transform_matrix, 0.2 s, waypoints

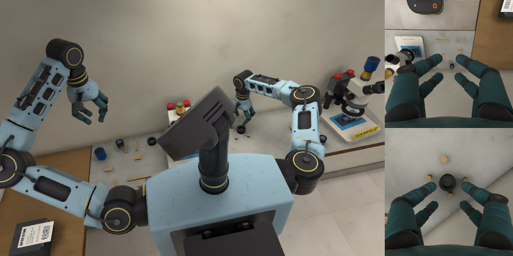R 585 -249 943, 0 1 -100, 72 69 0, 38, tips 19 -27 131, 19 27 131, -19 27 131, -19 -27 131. L 384 302 1294, 0 0 -100, -1 100 0, 20, tips 18 18 131, 19 -18 131, -19 -18 131, -19 18 131. Base. Camera -284 71 1875, 68 -7 -73, -18 -98 -8
right matrix: -0.690 0.724 -0.005 0.585 0.724 0.690 0.006 -0.249 0.008 0.001 -1.000 0.943; gripper: 0.038; thumb: 0.019 -0.027 0.131; index: 0.019 0.027 0.131; middle: -0.019 0.027 0.131; ring: -0.019 -0.027 0.131
left matrix: -1.000 -0.006 -0.003 0.384 -0.006 1.000 -0.004 0.302 0.003 -0.004 -1.000 1.294; gripper: 0.020; thumb: 0.018 0.018 0.131; index: 0.019 -0.018 0.131; middle: -0.019 -0.018 0.131; ring: -0.019 0.018 0.131
base: 0.000 0.000 0.000

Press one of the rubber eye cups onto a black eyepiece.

right matrix: -0.713 0.701 0.001 0.587 0.701 0.713 0.003 -0.257 0.002 0.003 -1.000 0.911
left matrix: -1.000 -0.006 -0.003 0.384 -0.006 1.000 -0.004 0.303 0.004 -0.004 -1.000 1.294; gripper: 0.021; ring: -0.019 0.018 0.132
